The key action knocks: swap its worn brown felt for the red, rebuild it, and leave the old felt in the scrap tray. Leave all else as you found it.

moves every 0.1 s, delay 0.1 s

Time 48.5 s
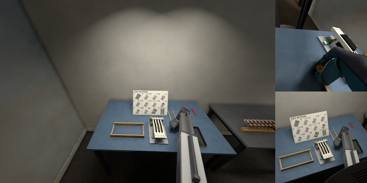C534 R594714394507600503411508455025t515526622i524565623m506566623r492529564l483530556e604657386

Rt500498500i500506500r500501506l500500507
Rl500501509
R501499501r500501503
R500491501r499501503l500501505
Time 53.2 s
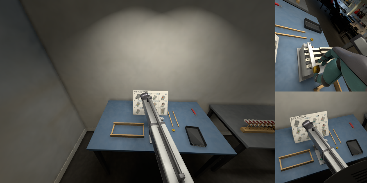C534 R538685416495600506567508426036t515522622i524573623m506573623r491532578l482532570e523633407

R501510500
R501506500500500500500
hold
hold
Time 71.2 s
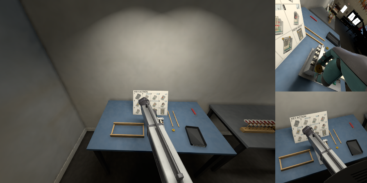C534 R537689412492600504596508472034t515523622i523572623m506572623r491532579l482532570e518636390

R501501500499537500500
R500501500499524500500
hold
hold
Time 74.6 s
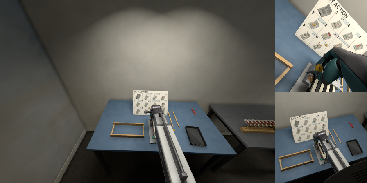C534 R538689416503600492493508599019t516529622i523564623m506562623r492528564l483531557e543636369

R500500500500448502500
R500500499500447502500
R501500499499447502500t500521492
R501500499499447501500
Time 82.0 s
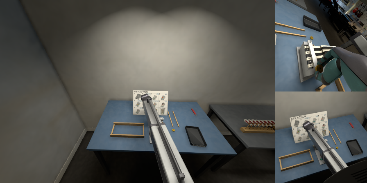C535 R538689416495600505565507424019t515528622i524562623m506563623r492531575l482532567e524637408

R501500500501484501500r500499496l501499496
R501500501500471501500t501519494i498491498m499490496r500499496l501499496
R500500501500458500500t501517494i499493498m500492496r500499496l500499496
R500500501500450500500t501519493i499492498m500491496r500499496
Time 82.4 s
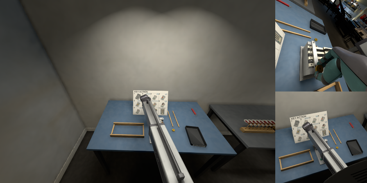C534 R538689416493600504580508440019t515528622i524560622m506562623r492529571l484530562e522636403

R500500501500447500500t501522492i498490497m500490495r500499496l500500498
R500500501501447500500t501523492m499489496r500499496l501501498
R500500501501447500500r500500496
R500500501501447500500l500501499
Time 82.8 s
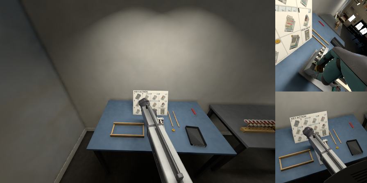C534 R537689412492600498599508510019t516528622i523561623m506562622r492528567l483530558e519636383

R500500500500447501500
R500500500500447501500
R500500500501446501500t500522492i499488497r500501497
R500500499501447501500
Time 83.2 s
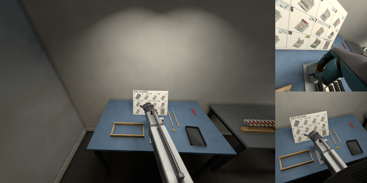C534 R536689413496600492564509576019t516528622i523562623m505562623r492528565l483531557e528635368

R501500499501447501500
R501500500500447501500
R501500500500447501500
R501500499500447502500
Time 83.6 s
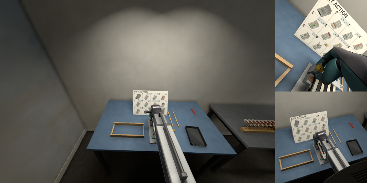C534 R537689417502600491494509599018t515528622i524561623m505563623r492529564l483531557e543635369

R501500499500447502500
R501500500500447501500
R502500500500446501500
R502500500499446501500
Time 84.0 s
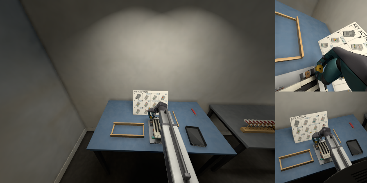C534 R537689416508600495427509568018t515528622i524560622m505563623r492529564l483531557e555636378

R502500500499447501500
R502500500499447501500
R502500501499447501500
R502500501499447500500
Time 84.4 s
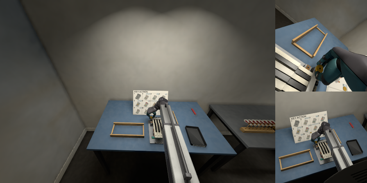C534 R537689416509600502400509498018t515528622i524560622m505563623r492529564l483531557e559636395

R502501501499447500500
R502501501499453500500
R501500502499463500500
R501500502499476499500
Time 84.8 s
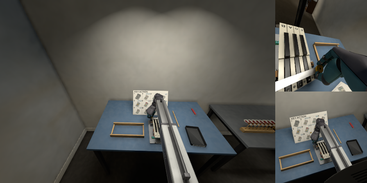C534 R538689416505600507428509431018t514528622i524560622m505563623r492529564l483531557e552636409

R500498502499489499500
hold
R501498501
hold
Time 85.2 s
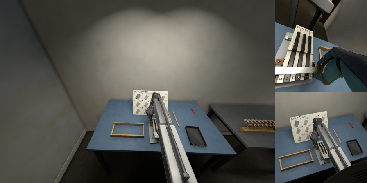C534 R538689416505600507444509417018t514528622i525560622m506563623r492529564l483531557e548636413

hold
hold
hold
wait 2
R500491501500503500500
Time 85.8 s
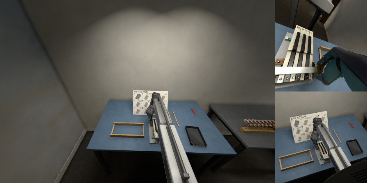C534 R538689416505600507444509417018t513528622i524560622m506563623r492529564l483531557e548636412

R503484500500506500500
R515483492500510500500
R529487483500512501500t503518494i498492498m500489495
R540492475500512501500
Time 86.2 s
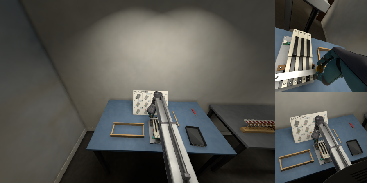C534 R540683409506600507436509423018t513528622i524560622m506563623r492529564l483531557e550631406

R546497471500511500500t504521493i498491498m500488495
R548500469499511500500t504522492m500488495
R548500469499511500500
R548500470499511500500
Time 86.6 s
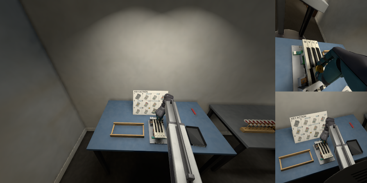C534 R560682401506600506424508435018t513528622i524560622m506563623r492529564l483531557e570630396

R549500470500511500500
R549500470500512499500
R548501470499511499500
R545508472499510500500
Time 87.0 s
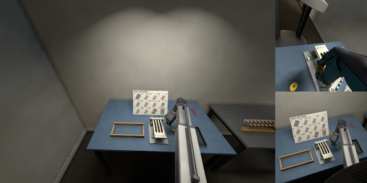C534 R581682388507600505414508449018t513528622i524560622m506563623r492529564l483531557e589630381

R538519476499509500500t505523492i498490497
R524536485499506499500
R509549495
R501550500
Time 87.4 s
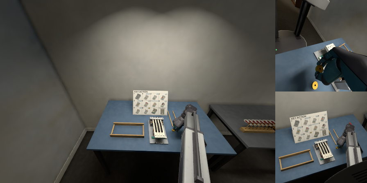C534 R594693379507600504409508459018t515528622i524560622m506563623r492529564l483531557e603637371

R500543501
R500529501
R500517500
R500508500
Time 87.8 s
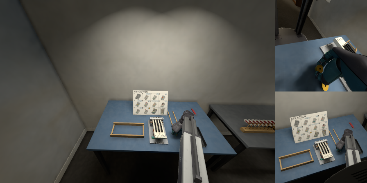C534 R594709379507600503409508459018t515528622i524560622m506563623r492529564l483531557e604652371

hold
R500500501
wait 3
R500504500
R500508500
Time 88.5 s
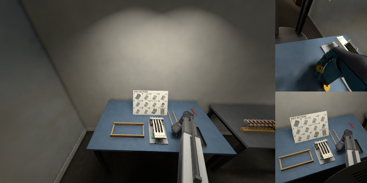C534 R594710380507600503409508459018t515528622i524560622m506563623r492529564l483531557e604654371

R500508501
R500506501
hold
hold
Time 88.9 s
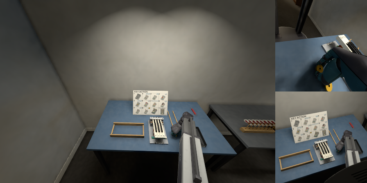C534 R594713380507600503409508459018t515528622i524560622m506563623r492529564l483531557e604656371

hold
R500501501t501512497i499495499m500494498r500500499
Rt500499500i500499500m500499500r500500501l500500501
Ri500501500m500501500r499500500l499500500
Rr500500499l500500499
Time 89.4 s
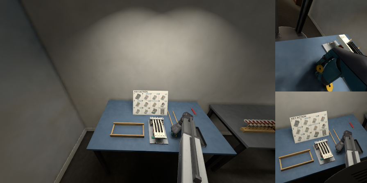C534 R594714380507600503409508459020t515527622i525561623m507563623r493529564l483531557e604657371

Rt500500499i500501500m500501500r500500499l501500500
Ri500501500m500501500l501500500
Rt500496499i500507500m500505499r500500501l500500501
Rt500494500i500511500m500509499r499501505l500499505
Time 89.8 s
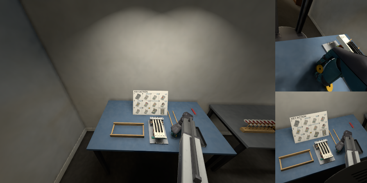C534 R594714380507600503409508459023t515525622i525562623m507565623r492529564l483531556e604657371

Ri499509500r499500506l500500509
Rt500499500m500504500l500501510
R500499500t500504500i499499500m500498500r499502510l500502510
R500491500t501506500m500498500r500502507
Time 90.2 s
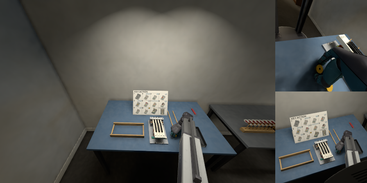C534 R594714380507600503409508459038t515520622i524572623m507573623r492529571l482531563e604657371

R501480500t501512498i499494499m500495499r500501502l501501502
R501466501t500501500i500499500m500499500r500500501l500501502
R500455501t500505499i500497500m500497500r500500499l501500500
R499448502500501500500t499496501i501502500m500501500r500500501l500500502
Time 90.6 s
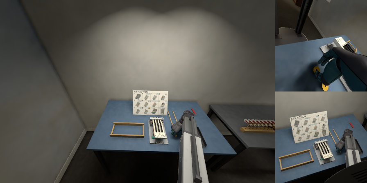C534 R594705379507600504409508459025t516529621i523568622m507569622r492531577l482532569e604650371

R497448504500505501500m500501500
R491462513500520502500i500502500
R484480523500536503500
R480493529501545504500
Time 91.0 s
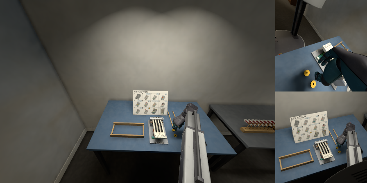C534 R592685382507600503405507470029t515526622i524570623m507570622r492531578l482532570e604633370

R478498530502548504500
R478500530503548504500
R477500530504548503500
R477501530504548502500
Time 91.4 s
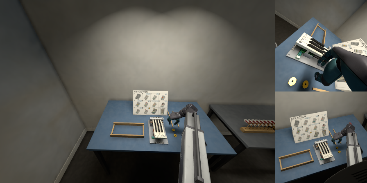C534 R583684394503600501407503535030t515525622i523570623m507570622r492531578l482532570e599632364

R477501529505548502500
R477501529506549501500
R478501528505548500500
R479500526505543499500
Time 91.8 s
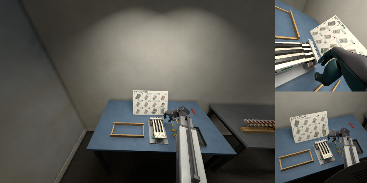C534 R574684406503600504451498587030t515525622i523570623m507570622r492531578l482532570e582633358

R482501523505536498500
R488504516504523499500
R494507508503511499500
R498507503501504499500
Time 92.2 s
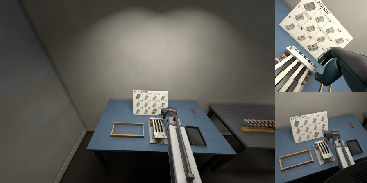C534 R567684415507600507499493600030t515525622i523570623m507570622r492531578l482532570e564635359

hold
R500501501500500500500
hold
hold
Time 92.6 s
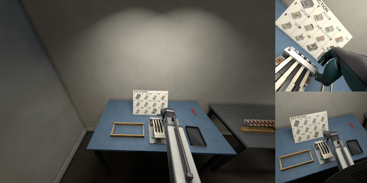C534 R567686415508599508503492600030t515525622i523570623m507570622r492531578l482532570e562636359

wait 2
R501509500
R501518500
R501519501
R501515501
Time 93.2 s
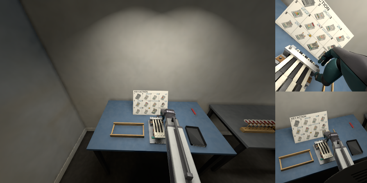C534 R567689415508599508503492600030t515525622i523570623m507570622r492531578l482532570e563639359

R500508500
hold
hold
R501500501
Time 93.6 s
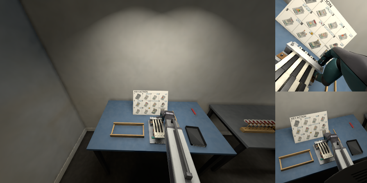C534 R567693415508599508503492600030t515525622i523570623m507570622r492531578l482532570e562642359

Rt500502500m500499500
Rt500505500i500496500m500496500
hold
Rt500504500i500496500m500496500
Rt500504500i500496500m500496500
Ri500496500m500496500
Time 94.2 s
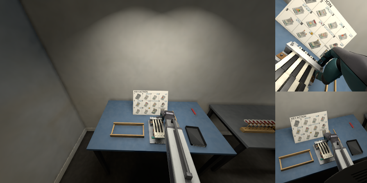C534 R567693415508599508503492600021t515530622i523566623m507566622r492531578l482532570e563642359

Rt500504500i500496500m500496501
Rt500499500i500496499m500496500
Rt500500499i500499500m499500500
Rt502519493i499492498m499491496r500500498l501500499
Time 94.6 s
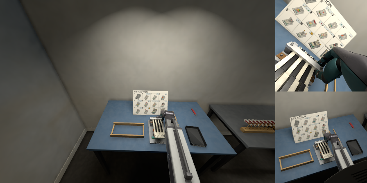C534 R567693415508599508503492600016t515532622i524563623m507563623r492531578l482532570e563642359

Rt505537481i497483495m499484492r500499496l501499497
Rt508545470i496475490m499476486l502499496
Rt508543471r500499496l502499496
Rt508543471i496474490m498475486r500499496l502500496
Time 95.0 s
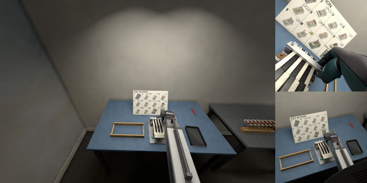C534 R567693415508599508503492600012t515535621i523562623m506562623r492530575l482531568e563642359

Rr500499496l501500496
Rr500499496l501499496
Rr500499496l501499496
Rt507543470r500499496l501500497
